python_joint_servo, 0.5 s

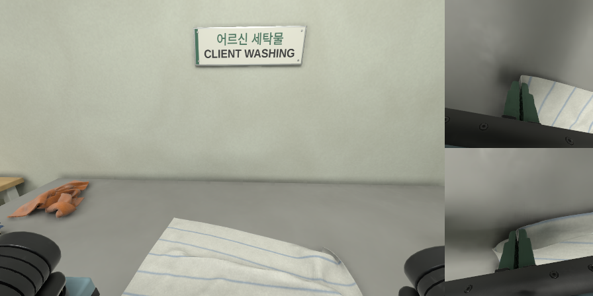R joints 117 57 -74 140 -92 99 -109, 381 -219 39, 11 0 -99, -18 98 -2, 3. L joints 135 62 -94 141 -89 88 170, 374 232 39, 10 -1 -99, 99 2 10, 2. Torso joints 278. Base. Head 3 17. Camera 245 5 424, 95 5 -30, 5 -100 0
right.servo_j([2.037, 0.996, -1.283, 2.444, -1.608, 1.721, -1.896])
right.gripper.move(0.003)
left.servo_j([2.364, 1.077, -1.640, 2.464, -1.545, 1.532, 2.972])
left.gripper.move(0.002)
torso.move(0.278)
base.move(0.000, 0.000, 0.000)
head.move(0.050, 0.302)

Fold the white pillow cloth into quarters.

right.servo_j([2.017, 1.002, -1.292, 2.453, -1.616, 1.714, -1.894])
right.gripper.move(0.001)
left.servo_j([2.341, 1.084, -1.651, 2.483, -1.565, 1.523, 2.987])
left.gripper.move(0.000)
head.move(0.050, 0.304)
